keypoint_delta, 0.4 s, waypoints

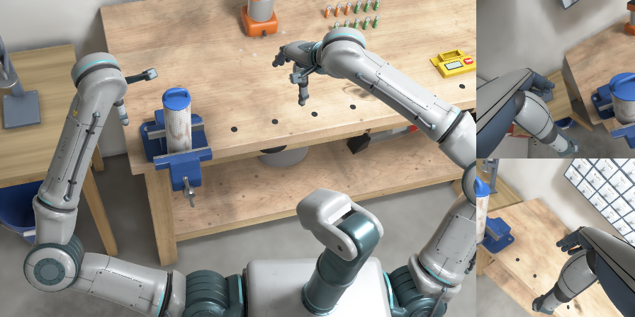R 165 910 773, -5 100 1, -43 -3 90, 93, tips 15 -10 122, 21 103 119, 4 105 123, -13 105 119, -28 101 98. L -203 895 694, 10 99 5, 44 0 -90, 93, tips 15 10 122, 21 -103 119, 4 -105 123, -13 -106 119, -28 -102 98. Camera 2124, 5 85 53, 100 -6 0

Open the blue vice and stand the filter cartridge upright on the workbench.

R473620397445507513462477517 L478601496588467539592467541
